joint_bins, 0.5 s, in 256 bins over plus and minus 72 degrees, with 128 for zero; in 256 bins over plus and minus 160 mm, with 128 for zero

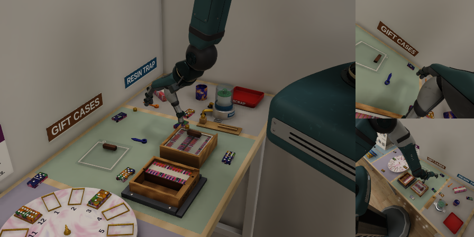R joints -10 54 114 -28 -2, 584 102 83, 6 -1 -100, 98 19 6, 96, tips 15 -20 118, 21 114 120, 4 115 121. Torso joints 820. Base. Camera -210 597 599, 72 -49 -50, -57 -82 0

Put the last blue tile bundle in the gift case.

141 142 87 157 132 255 128 128 128 128 128 128 128 128 128 128 128 128 128
